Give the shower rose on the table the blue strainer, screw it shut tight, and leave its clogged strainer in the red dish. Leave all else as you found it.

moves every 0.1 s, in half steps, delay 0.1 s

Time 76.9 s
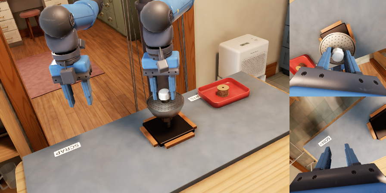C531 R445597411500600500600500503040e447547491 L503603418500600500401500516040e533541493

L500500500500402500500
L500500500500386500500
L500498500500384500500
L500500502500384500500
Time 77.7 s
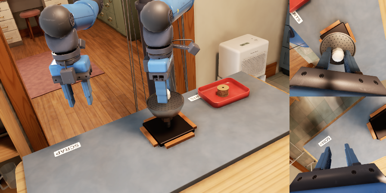C531 R445597411500600500600500503040e447547491 L503603418500600500498500400040e533541493

L500498500500384500500
L500500500500384500500
L500500502500384500500
L500498502500384500500
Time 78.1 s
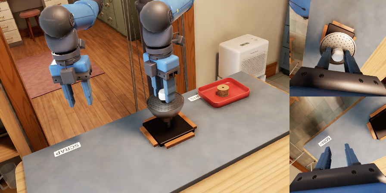C531 R445597411500600500600500503040e447547491 L503603418500600500569500428040e533541493

L500498500500384500500
L500500500500384502500
L500500500500384502500
L500500502500384500500
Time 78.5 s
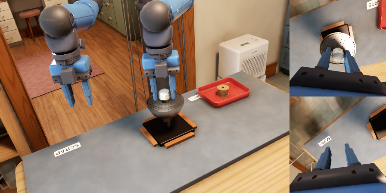C531 R445597411500600500600500503040e447547491 L503603418500600500600500509040e533541493

L500498500500384500500
L500500500500384500500
L500500500500384500500
L500498502500384500500
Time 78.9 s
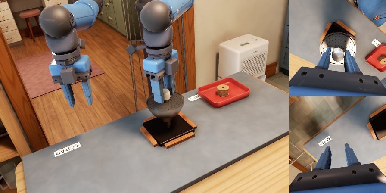C531 R445597411500600500600500503040e447547491 L503603418500600500556500583040e533541492

L500498502500384500500
L500500500500384500500
L500500500500384500500
L500498500500384500500
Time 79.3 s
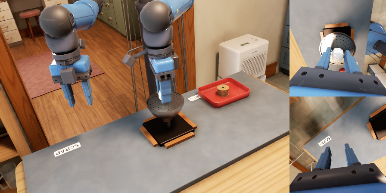C531 R445597411500600500600500503040e447547491 L503603418500600500470500595040e533541492

L500500500500392500484
L500500500500430500500
L500498502500478500500
L500498502500542500500
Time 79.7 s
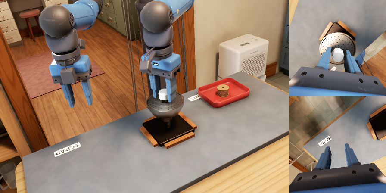C531 R445597411500600500600500503040e447547491 L503603418500600500419500559039e533541492

L500500500500594500500
L500500500500614500500
L500500500500616500500
L500500500500616500504
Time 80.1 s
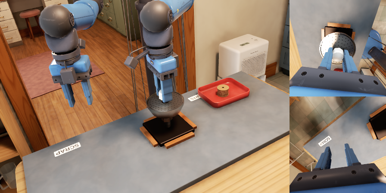C531 R445597411500600500600500503040e447547491 L503603418500600500474500597031e533541492

L500500500500618500500
L500500500500618500500
L500500500500616500500
L500500500500616500500
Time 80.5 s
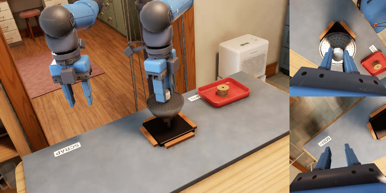C531 R445597411500600500600500503040e447547491 L503603418500600500560500580031e533541492

L500500500500616500500
L500500500500616500500
L500500500500618500500
L500500500500618500500
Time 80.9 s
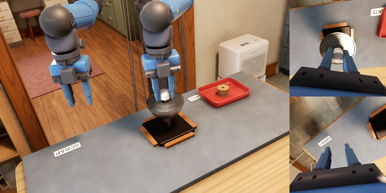C531 R445597411500600500600500503040e447547491 L503603418500600500600500503031e533541493

L500500500500616500500
L500500500500616500500
L500500500500618500500
L500500500500618500500
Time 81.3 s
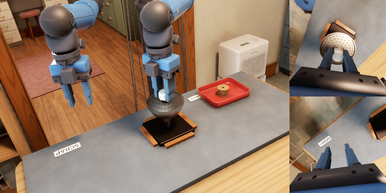C531 R445597411500600500600500503040e447547491 L503603418500600500565500424031e533541493

L500500500500616500500
L500500500500616500500
L500500500500616500500
L500500500500616500500
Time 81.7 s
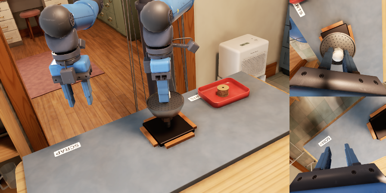C531 R445597411500600500600500503040e447547491 L503603418500600500481500402031e533541493

L500500500500618500500
L500500500500618500500
L500500500500616500500
L500500500500616500500
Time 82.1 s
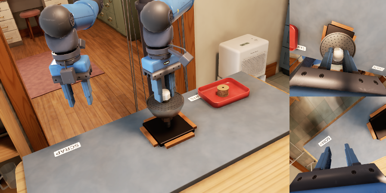C531 R445597411500600500600500503040e447547491 L503603418500600500411500454031e533541493

L500500502500610500510
L500500502500568500508
L500500502500522500500
hold
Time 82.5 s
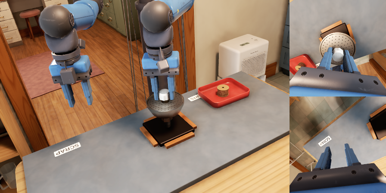C531 R445597411500600500600500503040e447547491 L503603418500600500401500515040e533541493

hold
hold
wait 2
L500500500500452500500
L500500500500402500500
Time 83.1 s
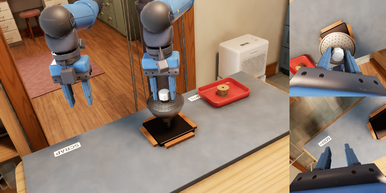C531 R445597411500600500600500503040e447547491 L503603418500600500401500515039e533541493

L500498500500386500500
L500498500500384500500
L500498500500384500500
L500500500500384500500
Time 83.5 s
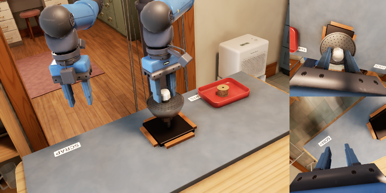C531 R445597411500600500600500503040e447547491 L503603418500600500421500439039e533541493

L500500500500386500500
L500500502500386500500
L500500502500384500500
L500500500500384500500
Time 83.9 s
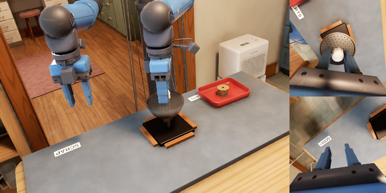C531 R445597411500600500600500503040e447547491 L503603418500600500497500400039e533541493

L500498500500384500500
L500498500500384500500
L500500502500386500500
L500500500500386500500
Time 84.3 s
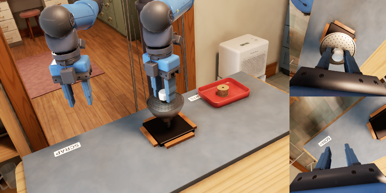C531 R445597411500600500600500503040e447547491 L503603418500600500576500435039e533541493

L500498500500384500500
L500498500500392500482
L500500502500430502500
L500500502500478502500
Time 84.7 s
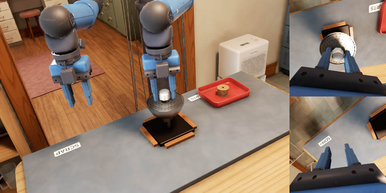C531 R445597411500600500600500503040e447547491 L503603418500600500599500515039e533541493

L500500500500534500500
L500500500500578500500
L500500500500594500500
L500500500500598500500
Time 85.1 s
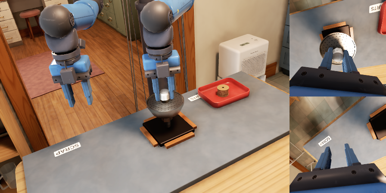C531 R445597411500600500600500503040e447547491 L503603418500600500600500497030e533541493

L500500500500598500500
L500500500500598500500
L500500500500598500500
L500500500500598500500
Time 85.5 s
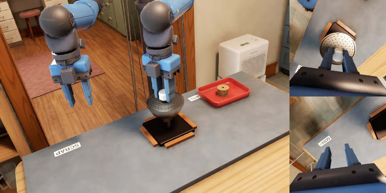C531 R445597411500600500600500503040e447547491 L503603418500600500571500430030e533541492

L500500500500598500500
L500500500500598500500
L500500500500598500500
L500500500500596500500
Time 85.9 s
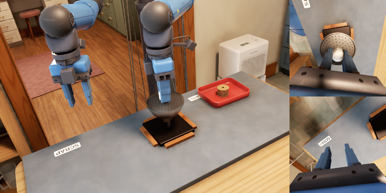C531 R445597411500600500600500503040e447547491 L503603418500600500494500400030e533541492

L500500500500582500500
L500500500500566500500
L500500500500560500500
L500500502500556500500
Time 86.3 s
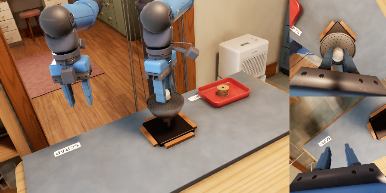C531 R445597411500600500600500503040e447547491 L503603418500600500445500417030e533541492

L500500502500536500500
hold
hold
L498500502500504500516
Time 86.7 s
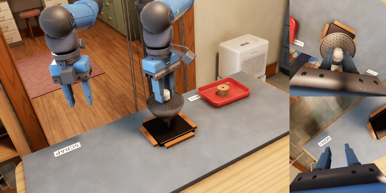C531 R445597411500600500600500503040e447547491 L503603418500600500426500433030e533541493

hold
hold
hold
hold
L500498500
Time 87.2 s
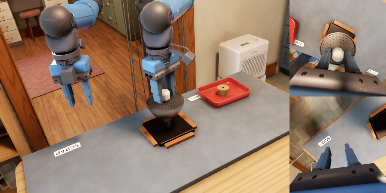C531 R445597411500600500600500503040e447547491 L503604418500600500425500434046e533541493

L502494500
L502470500
L504448499
L520450498
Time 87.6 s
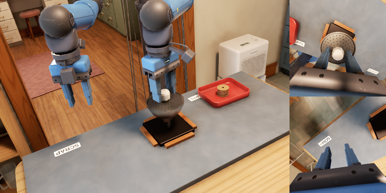C531 R445597411500600500600500503040e447547491 L503601418500600500424500435046e533541493

L542466498
L567482498
L589494496
L597504496
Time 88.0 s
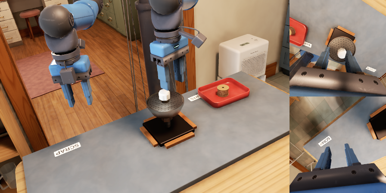C531 R445597411500600500600500503040e447547491 L512593418500600500424500435046e537543493

L597508494
L595512495
L589514496
L573512497
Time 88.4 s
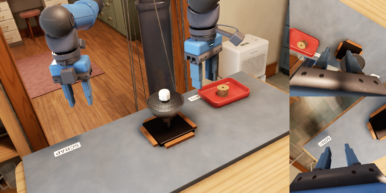C531 R445597411500600500600500503040e447547491 L534594417500600500424500434046e547547495

L551508499
L526504499
hold
hold
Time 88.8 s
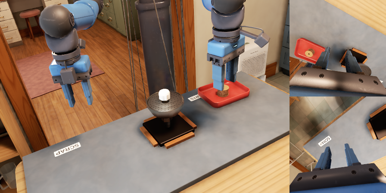C531 R445597411500600500600500503040e447547491 L546597416500600500424500435046e552548495

hold
hold
hold
hold
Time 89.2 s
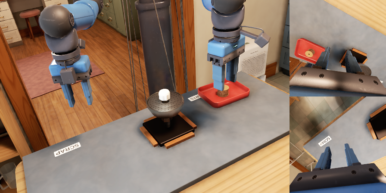C531 R445597411500600500600500503040e447547491 L545596416500600500424500435046e552548495

hold
hold
hold
hold
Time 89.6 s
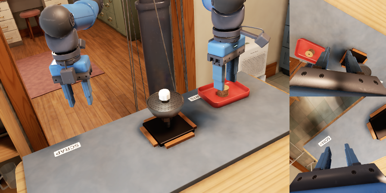C531 R445597411500600500600500503040e447547491 L546596416500600500424500435046e552548495

hold
hold
hold
hold
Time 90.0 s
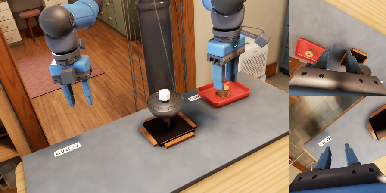C531 R445597411500600500600500503040e447547491 L546596416500600500424500435046e552548495

done
